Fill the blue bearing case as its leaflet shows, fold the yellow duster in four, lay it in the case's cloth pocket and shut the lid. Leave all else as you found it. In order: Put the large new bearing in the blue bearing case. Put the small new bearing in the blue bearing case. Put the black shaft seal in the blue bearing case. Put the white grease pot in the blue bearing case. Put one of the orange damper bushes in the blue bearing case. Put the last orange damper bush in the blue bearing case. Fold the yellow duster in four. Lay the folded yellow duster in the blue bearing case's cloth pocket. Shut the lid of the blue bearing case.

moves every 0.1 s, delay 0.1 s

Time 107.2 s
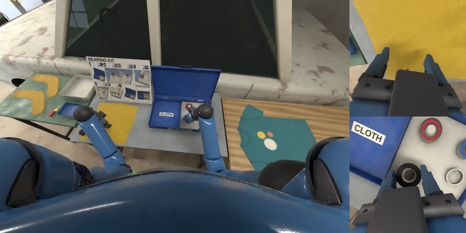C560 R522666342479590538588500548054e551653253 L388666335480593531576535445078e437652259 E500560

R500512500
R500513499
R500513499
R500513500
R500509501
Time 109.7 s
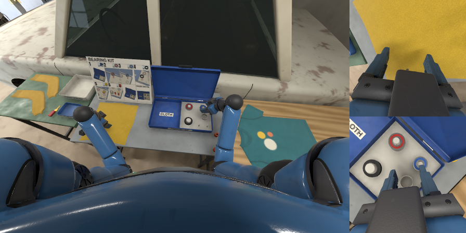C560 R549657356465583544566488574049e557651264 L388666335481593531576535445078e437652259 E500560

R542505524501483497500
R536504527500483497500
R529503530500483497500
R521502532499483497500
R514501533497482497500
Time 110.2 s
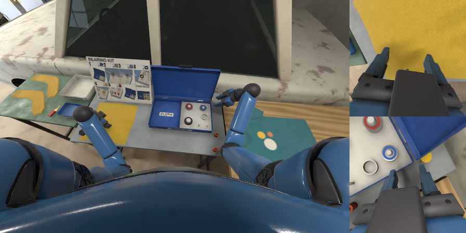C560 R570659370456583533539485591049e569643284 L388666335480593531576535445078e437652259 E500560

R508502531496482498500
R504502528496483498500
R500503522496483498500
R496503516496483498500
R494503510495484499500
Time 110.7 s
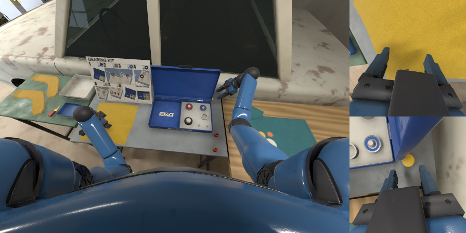C560 R575661386451586510506491599049e576625307 L388666335480593531576535445078e437652259 E500560

R492503505495484499500
R493502500496486500500
R494502498497489500500
R497501499498493500500
hold
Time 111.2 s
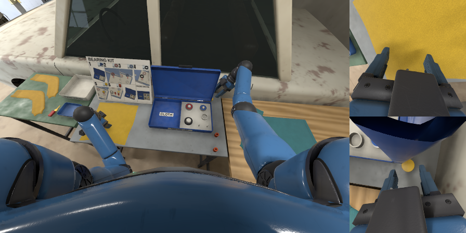C560 R572663389451587489478499597049e576610319 L388666335480593531576535445078e437652259 E500560

hold
hold
R500507499
R499515498
R498521497500501500500
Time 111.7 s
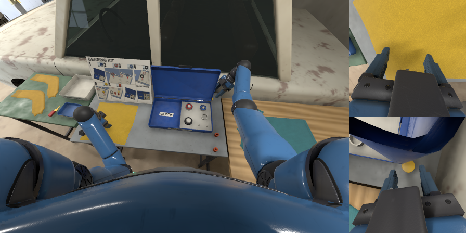C560 R571664389451587488475500597049e576609320 L388666335480593531576535445078e437652259 E500560

R497522498
R496519499
R494514500
R494510501
R495507501500500499460
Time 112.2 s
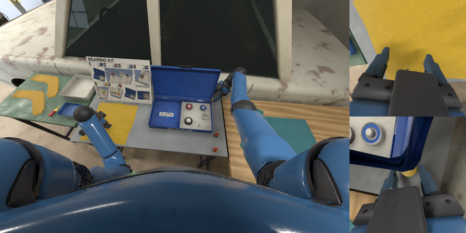C560 R569674388451586488476500597049e575610320 L388666335480593531576535445078e437652259 E500560

R497504500500500499460
R499502500500500500460
hold
R500500500500500500460
R500500500500500500490
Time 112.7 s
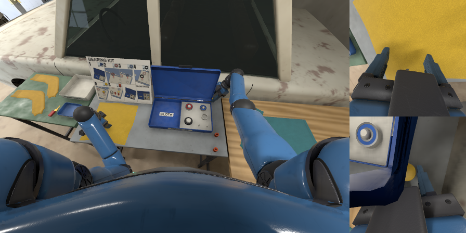C560 R568677388452587488476500597036e575609320 L388666335480593531576535445078e437652259 E500560

R500500500500500500490
R500500500500500500490
hold
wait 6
R505497499
R511493498
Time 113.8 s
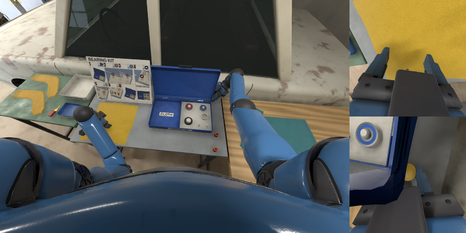C560 R568677388452587488476500597035e575609320 L388666335480593531576535445078e437652259 E500560

R516491497501503500500
R518490496503506499500
R516489493504510499500
R511488491505514500500
R506487487506516500500
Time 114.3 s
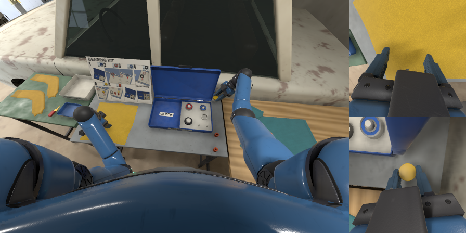C560 R576671386452588498488496599035e577617314 L388666335480593531576535445078e437652259 E500560

R503487483506517500500
R499487478505518501500
R495487475505519502500
R488488472504518502500
R482489471502518503500
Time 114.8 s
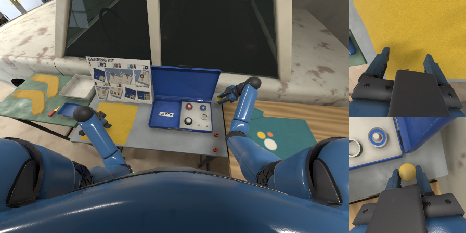C560 R576664375455586524522485596035e574637293 L388666335480593531576535445078e437652259 E500560

R474490470499518504500
R466493469497518504500
R462500467495518504500
R462507465493517504500
R467511469492514504500
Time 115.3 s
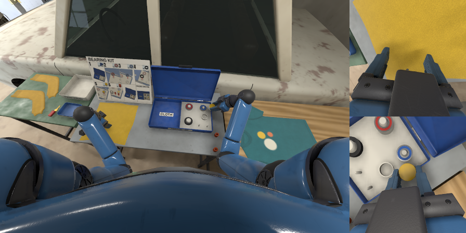C560 R560661357461585535554491583035e563648272 L388666335480593531576535445078e437652259 E500560

R475513476493511503500
R486509486495507502500
R495503495
hold
R500500500
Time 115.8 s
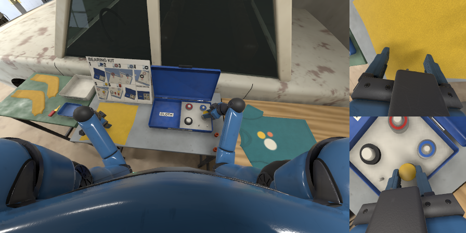C560 R551665349463587533566500575035e557652261 L388666335480593531576535445078e437652259 E500560

hold
R500502500
R500504500
R500508500
R500511500
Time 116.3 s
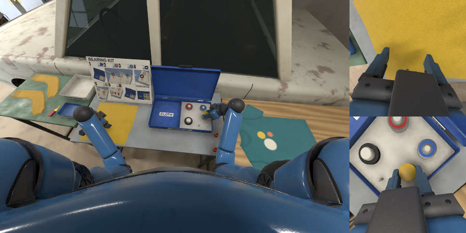C560 R551667349463587533566500575035e557652260 L388666335480593531576535445078e437652259 E500560

R500512500
R500511500
R499511501
hold
hold
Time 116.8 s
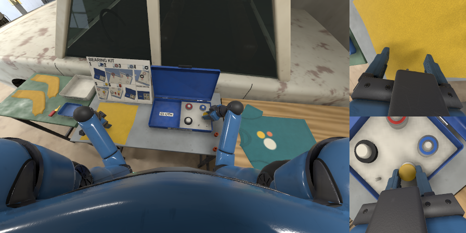C560 R551670349462586534566499575035e556652260 L388666336480593532576535445078e437652260 E500560

R497507503
hold
R497502504
R497496504
R497490504
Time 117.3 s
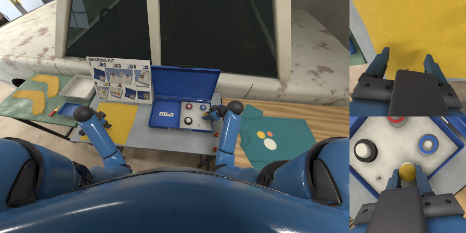C560 R551670349463587532566500575035e556652259 L388666335480593532576535445078e437652259 E500560

R497487502
R499490500
R500495499
hold
hold
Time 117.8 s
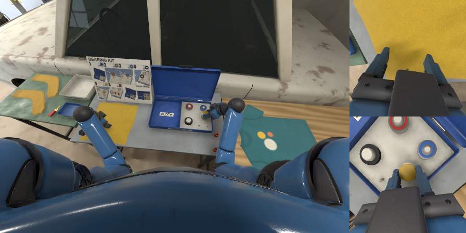C560 R551665349463587533566500575035e557652261 L388666335480593531576535445078e437652259 E500560

hold
hold
R500502500497500496500
R501503499494500492500
R501504500492500491500
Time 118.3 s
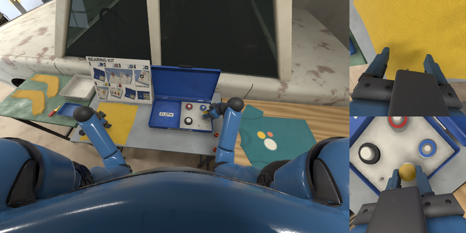C560 R551666349466589530566500575035e557652262 L388666335480593531576535445078e437652259 E500560

R500504500492500492500
R500502500495500494500
hold
hold
hold
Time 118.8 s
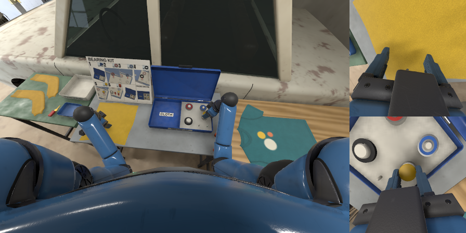C560 R551668348476595521566500575035e556650267 L388666335480593531576535445078e437652259 E500560

hold
R500500500
R500501499
R500503499
R500504499
R500505499
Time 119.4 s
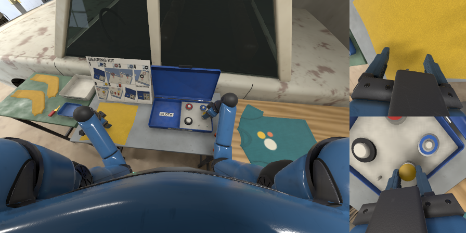C560 R551668348476595522566500575035e556651266 L388666335480593531576535445078e437652259 E500560

R500506500
R500505500
R500504500
hold
hold
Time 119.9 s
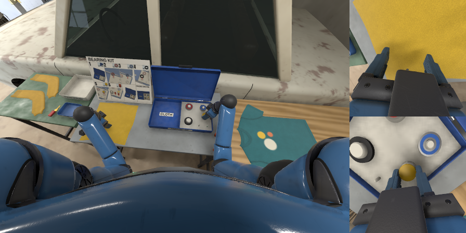C560 R551671348476595522566500575035e556651265 L388666335480593531576535445078e437652259 E500560

R500501500500500500514
R500501500500500500512
hold
hold
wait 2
R500498500501500501500
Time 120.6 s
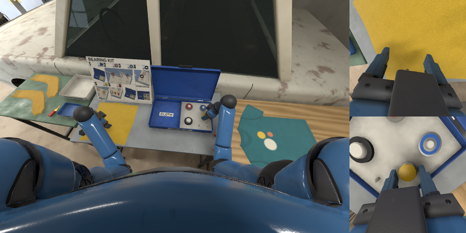C560 R551671348475595522566500575047e556651265 L388666335480593531576535445078e437652259 E500560

R499489500503500504500
R498480500506501507500
R493478498506505507500
R488481495505509506500
R482487491502513502500
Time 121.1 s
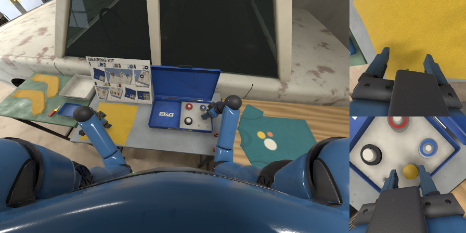C560 R549663348468590530570500572047e556651263 L388666335480593531576535445078e437652259 E500560

R478493487499516499500
R476496485497518499500
R477496486497518499500
R477496486497518499500
R478496486497517499500
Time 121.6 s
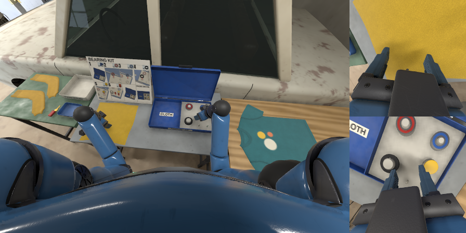C560 R537660341480591537589501546047e553653255 L388666335480593531576535445078e437652259 E500560

R481497487497515499500
R485497490498512499500
R491499494499507499500
hold
hold
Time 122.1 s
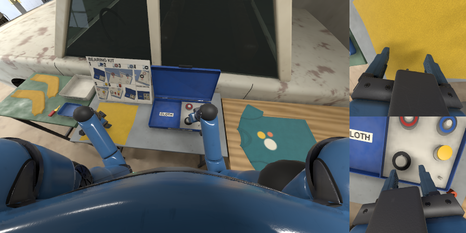C560 R529659336491593537597500526047e551653253 L388666335480593531576535445078e437652259 E500560

hold
hold
hold
R500497500 L500498500
R500492500e500493501 L500492500e501493499
R500485500e500484499 L500485500e501485499
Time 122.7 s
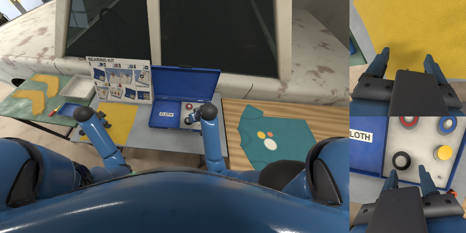C560 R529658336490593537597500526047e551653253 L388666335481593531576535445078e437652259 E500560

R500479499e500479500 L500478500e500479500
R500474499e499479503 L500474499e499479502
R500474500e499479503 L500475500e499479501
R500478500e500479501 L500478500e500479500
R500479500e500479500 L500479500e500479500
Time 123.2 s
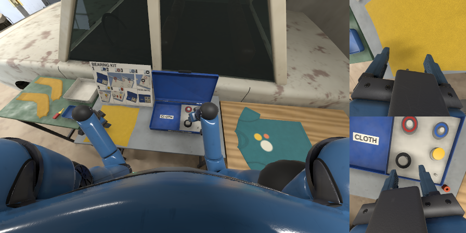C560 R529657336490593537597500526047e551653255 L388664335480593532576535445078e436652260 E500560

R500480500e500479500 L500479500e500480500
R500480500e500480500 L500479500e500480500
R500481500e500480499 L500481500e501480499
R500483500e501480497 L500484500e502480497
R500489500e501483495 L500489500e503484496
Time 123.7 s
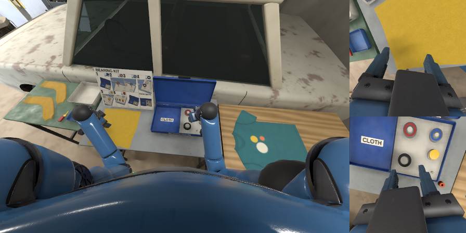C560 R529657336490593537597500526047e551653255 L388664335480593532576535445078e436652260 E500560

hold
hold
hold
hold
hold
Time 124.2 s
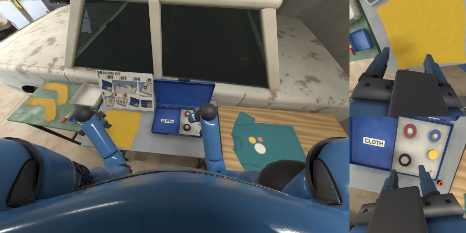C560 R529659336490593536597500526047e551653253 L388666335480593532576535445078e437652259 E500560

R508507490500505500503
R517515479499510500500
R523521470498514501500
R527525466498517501500
R528527465498517500503
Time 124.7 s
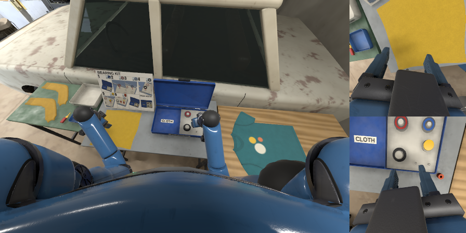C560 R535664328495593536599501513048e554653242 L388666335481593531576535445078e437652259 E500560

R528527465498517499496
R527527465498518500500
R528527465499518500500
R528527464499518500505
R527527464498517500500
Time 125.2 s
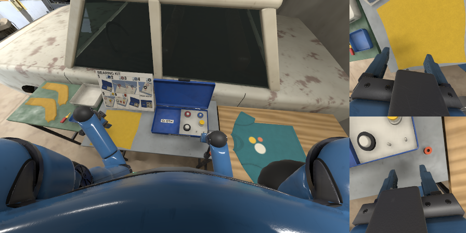C560 R550680309506594533598501479049e558647214 L388666335481593531576535445078e437652259 E500560

R523523469498515500500
R518518476499512499500 L500500500
R510510487499506499500
hold
hold
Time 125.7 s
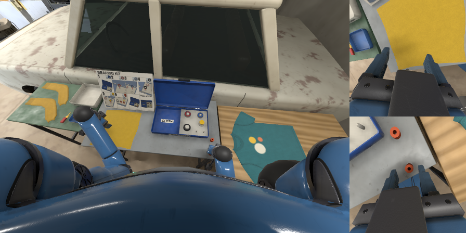C560 R561691294513595528590500456046e553640198 L388666335480593532576535445078e437652259 E500560

R500500500500500500500
hold
R500501500
R501510502
R502520503
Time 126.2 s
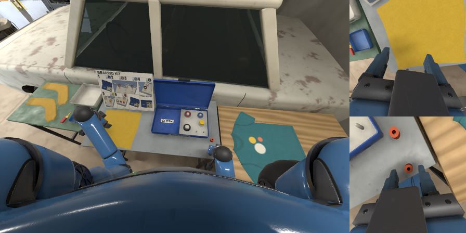C560 R561691294513595528590500456046e553640198 L388666335480593531576535445078e437652259 E500560

R501524503
R501523502
R501519501
R500515500500500500460
R500508500500500500460
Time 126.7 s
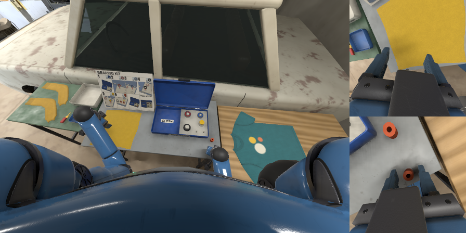C560 R562703295513595528590500456046e552641199 L388666335480593531576535445078e437652259 E500560

R500503500500500500460
hold
R500500500500500500461
hold
hold
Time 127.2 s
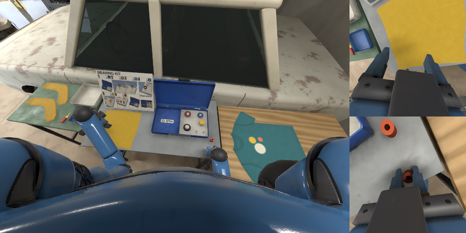C560 R562705295513595528590500456023e552641200 L388666335480593531576535445078e437652259 E500560

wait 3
R500491500
R498483502500499500500
R492478513500496500500
R485476527501493500500
R480480536500493500500
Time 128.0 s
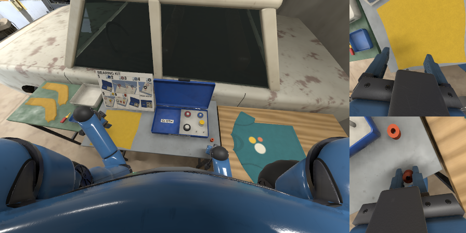C560 R560699298513595528591500459023e554642202 L388666335480593532576535445078e437652259 E500560

R478485539500494500500
R477488540500494500500
R477488540500494500500
R477488540500494501500
R478491539500494501500
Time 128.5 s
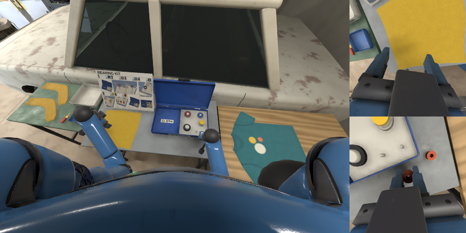C560 R548690319510595530595500470023e557651224 L388666335480593531576535445078e437652259 E500560

R481498533500493500500
R486505524500493500500
R493505513
hold
R500499499500500500500
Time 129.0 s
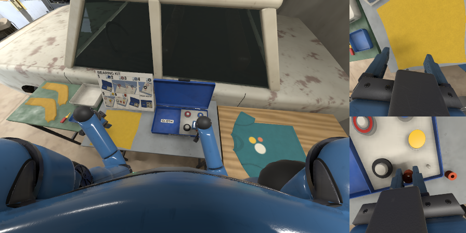C561 R540690334506595530598500480023e554653241 L388666335480593531576535445078e437652258 E500560

R500499499
hold
hold
R500503500
R500506499
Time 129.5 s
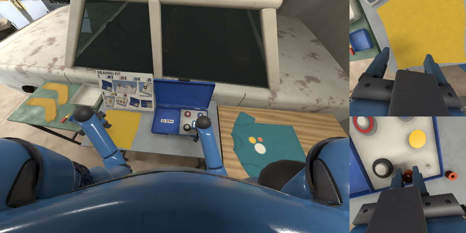C560 R540690334506595530598500480023e554653241 L388666335480593531576535445078e437652259 E500560

R500509499
R500513499
R500515500
R500514500
R500512500
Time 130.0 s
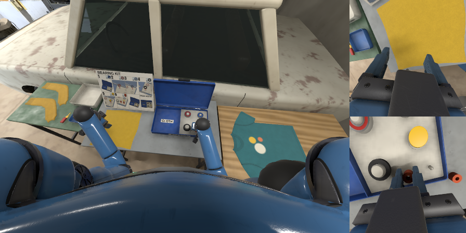C560 R540696334506595530598500480023e555653240 L388666335480593531576535445078e437652259 E500560

R500510499
R500505500
R500501500
hold
hold
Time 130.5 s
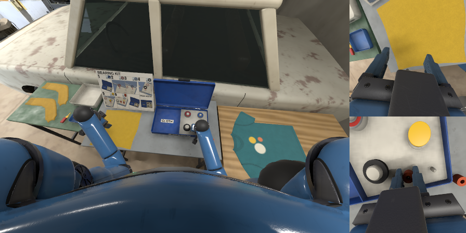C560 R540700334506595530598500480023e555653239 L388666335480593531576535445078e437652259 E500560

R500501500500500500515
R500501500500500500511
hold
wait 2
R500499500
R500493500
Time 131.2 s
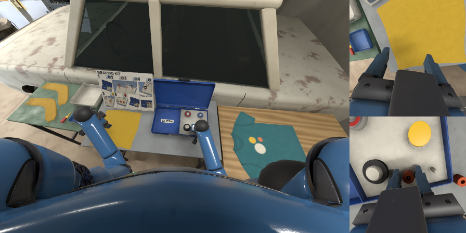C560 R540700334506595530598500480034e555653239 L388666335480593531576535445078e437652259 E500560

R500482500
R500477500500497500512
R500479500499492500500
R503485498498487499500
R507490496498484499500
